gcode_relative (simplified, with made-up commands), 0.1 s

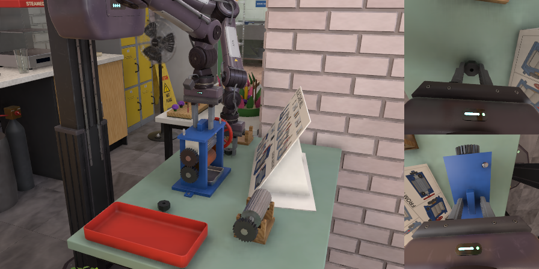R 410 9 194, 0 0 -100, -100 -9 0, 40. L 400 238 15, 1 0 -100, 100 10 1, 32. Base. Camera 908 -932 552, -44 83 -35, 88 47 0

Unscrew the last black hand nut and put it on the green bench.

T1 G91 G1 X0.2 Y-0.7 Z0.1
T2 G91 G1 X-0.1 Y-0.6 Z-0.1 A0.0 B0.0 C0.0 S0.0
